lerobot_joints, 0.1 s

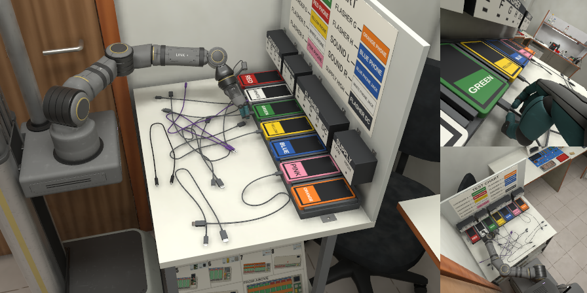R joints -59 87 -84 70 45 64 94, 605 68 823, 30 -5 -95, 3 -100 6, 3, tips 14 29 90, 15 51 91, 6 37 61. Torso joints 484. Base. Camera 255 -1138 1760, 16 74 -65, 97 -22 -1
{"j1.pos": -59.2, "j2.pos": 87.0, "j3.pos": -83.6, "j4.pos": 70.5, "j5.pos": 45.0, "j6.pos": 64.0, "j7.pos": 94.4, "grip.pos": 3, "thumb_x.pos": 14.4, "thumb_y.pos": 28.6, "thumb_z.pos": 90.2, "index_x.pos": 15.0, "index_y.pos": 51.2, "index_z.pos": 91.2, "middle_x.pos": 5.6, "middle_y.pos": 36.7, "middle_z.pos": 61.1, "t1.pos": 484.3, "forward.pos": 0.0, "left.pos": 0.0, "turn_left.pos": 0.0}

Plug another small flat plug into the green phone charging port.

{"j1.pos": -59.7, "j2.pos": 88.8, "j3.pos": -85.1, "j4.pos": 71.2, "j5.pos": 47.7, "j6.pos": 64.4, "j7.pos": 93.3, "grip.pos": 10, "thumb_x.pos": 14.2, "thumb_y.pos": 24.9, "thumb_z.pos": 90.8, "index_x.pos": 14.5, "index_y.pos": 55.0, "index_z.pos": 91.5, "middle_x.pos": 5.6, "middle_y.pos": 37.1, "middle_z.pos": 61.3, "t1.pos": 488.5, "forward.pos": -0.2, "left.pos": -0.1, "turn_left.pos": 0.0}
